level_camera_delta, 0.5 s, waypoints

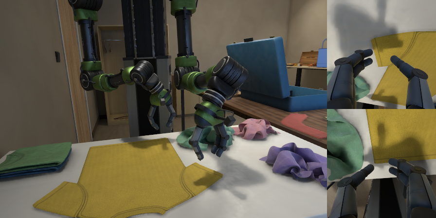R -18 274 841, 0 100 0, -98 0 -20, 33, tips 0 -26 146, 12 24 147, -12 24 147. L 121 274 561, 0 100 0, -89 0 -45, 40, tips 0 29 145, 12 -28 146, -12 -28 146. Base. Camera 1149, -1 24 97, 100 4 0

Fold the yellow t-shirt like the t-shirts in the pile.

R495557498500499500499t500500500i500500501m500500501 L496557499500486500501t500500500i500500500m500500500 B500500500
